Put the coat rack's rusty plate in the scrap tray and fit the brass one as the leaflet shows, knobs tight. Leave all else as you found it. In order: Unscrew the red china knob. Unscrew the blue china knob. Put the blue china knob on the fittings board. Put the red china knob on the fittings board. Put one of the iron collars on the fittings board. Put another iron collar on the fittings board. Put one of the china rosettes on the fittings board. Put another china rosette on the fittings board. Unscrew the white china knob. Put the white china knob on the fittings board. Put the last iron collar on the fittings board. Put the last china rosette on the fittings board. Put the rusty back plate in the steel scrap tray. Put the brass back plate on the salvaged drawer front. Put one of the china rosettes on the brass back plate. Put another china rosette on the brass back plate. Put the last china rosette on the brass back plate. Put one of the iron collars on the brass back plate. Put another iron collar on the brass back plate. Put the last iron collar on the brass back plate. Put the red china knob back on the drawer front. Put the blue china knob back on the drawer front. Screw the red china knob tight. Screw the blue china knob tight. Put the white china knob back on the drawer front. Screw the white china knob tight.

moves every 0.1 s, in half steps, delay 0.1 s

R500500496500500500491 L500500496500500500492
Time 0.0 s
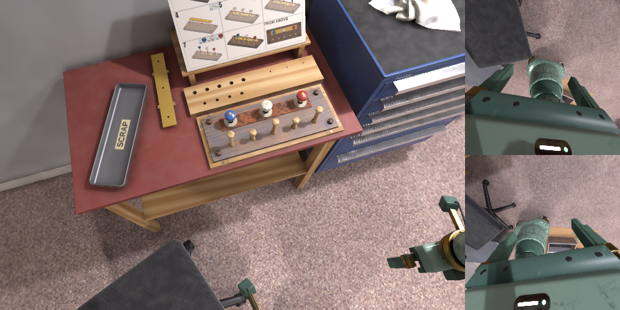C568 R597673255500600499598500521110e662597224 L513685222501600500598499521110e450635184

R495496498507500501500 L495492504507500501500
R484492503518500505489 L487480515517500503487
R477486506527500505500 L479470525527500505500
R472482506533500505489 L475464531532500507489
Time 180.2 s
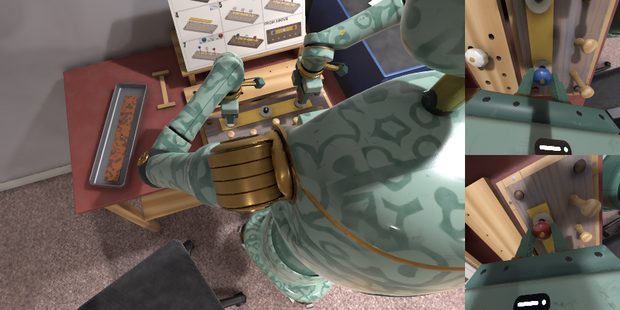C568 R552701379500600501504501400033e617614385 L495701363500600501491501400033e454660305

R508502494498606501500 L498502501500612500500
R507502492497606499500 L500502500500612500500
R507502492496604500500 L500502500500610500500e509510496
R507502490496604500500 L500502500500610500500
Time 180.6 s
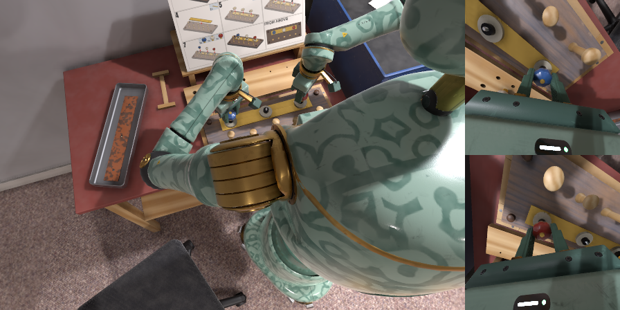C568 R552701380499600502441501420033e620620385 L495701363501600500427501431033e455661305

R507502490496604502500 L500502500500612500500e512510497
R507502490496604502500 L500502500499612498500
R504502489496604502500 L501502502499612498500e514512498
R504502489497604503500 L501502502499612498500
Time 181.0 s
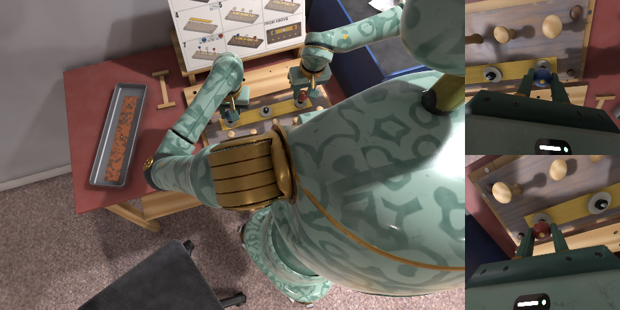C568 R553701380501600502400501493033e622626383 L495701363500600500401500516033e456663304

R502502490497604503500 L501502502499612498500e514510498
R502502490497604503500 L503502501497612499500
R500502491497604503500 L503502501497604499500e515512500
R500502491497604503500 L502502499499566498500
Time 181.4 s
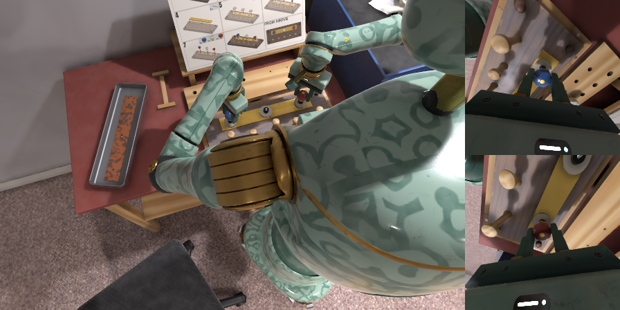C568 R553702380501600501424500564033e623633381 L495701363500600500445500584033e459665303

R500502491499598503500 L502502499499526498500
R499502494499562503500
hold
hold
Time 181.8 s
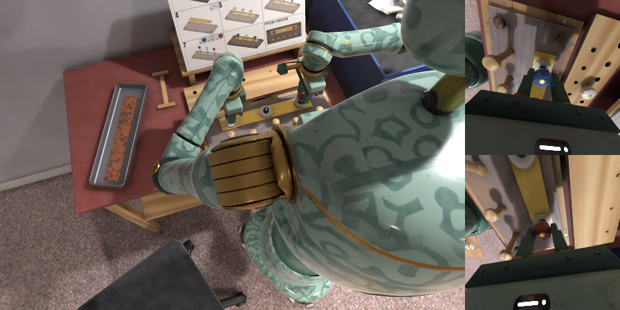C568 R554702379501600500478500597033e625639378 L495701363500600500472500596033e460666303

hold
R500500500500500500500 L500500500500500500500
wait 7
R499502498500496500510 L500500500500496500510
R498502496499486503500 L502502499499486498500
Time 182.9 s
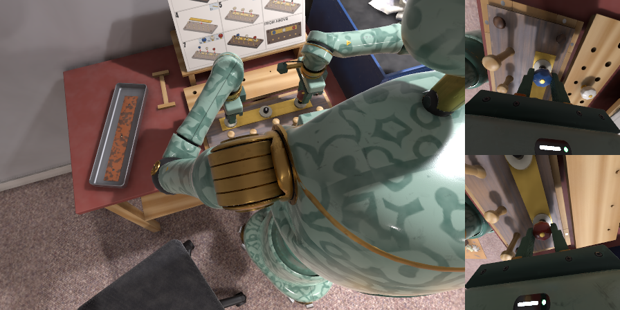C568 R554702379501600500479500598033e625639378 L495701363500600500472500596033e460666303

R498502496499454503500 L502502499499450498500
R501500497500420500500 L502502499498412501500e494494505
R500500500502402499500 L502502499498394501500
R500498500500398500500 L500500500500390500500e490492502
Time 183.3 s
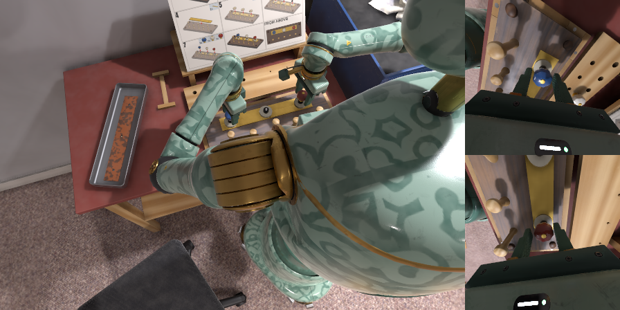C568 R553702379500600500456500590043e625637379 L495701363500600500449500586042e459665303

R500498500500400500500 L500498500502390499500
R500498500500400500500 L502500499500392500500e492494502
R499498498500400500500 L500500500501392502500
R499498498500400500500 L500498500501392502500e492494502
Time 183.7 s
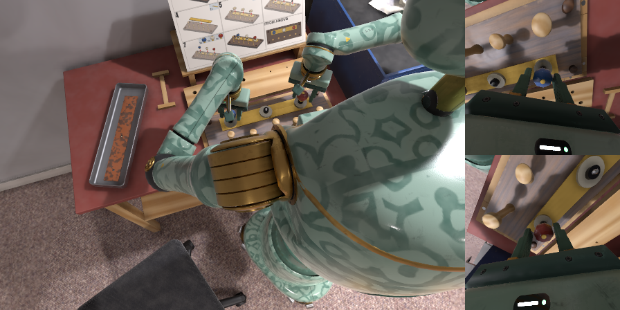C568 R553702379500600500404500526043e623630382 L495702363501600500401501511043e457664304

R500498500502400499500 L499498498501390502500
R500500500502400499500 L499500498500392500500e494494501
R500500500500400500500 L500500500500392500500
R500498500500400500500 L502500499500390500500e495494503
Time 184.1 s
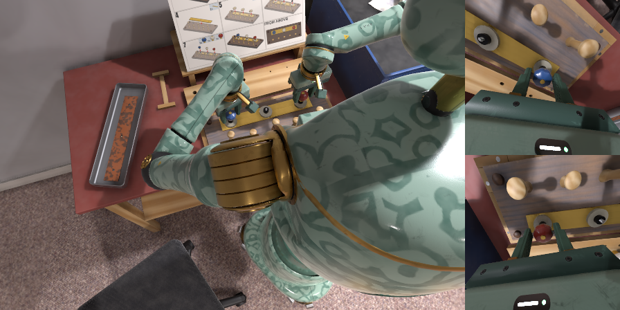C568 R553702379500600500407500462043e621623384 L495702363500600500417500444043e455662304

R502498499500400500500 L500498500501390502500
R501500497500400500500 L500498500501392502500e495494503
R500500500500400500500 L500498500500392500500
R500498500502400499500 L501500497500392500500e496496502
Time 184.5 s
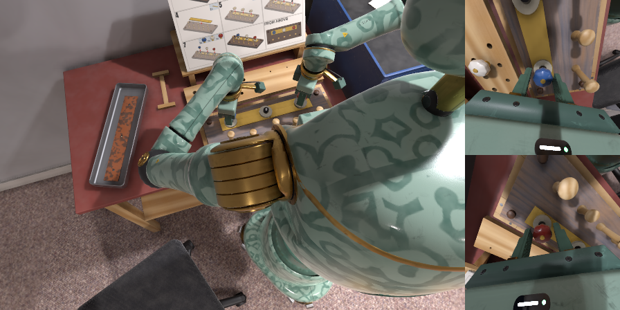C568 R553702378500600500467500406043e619617385 L495701363500600501494501400043e454660305

R500498500502400499500 L499500498500392500500
R499498498500400500500 L500500500500390500500e496496502
R500498500500400500500 L500498500500390500500
R500500500500398500500 L500498500500392500500
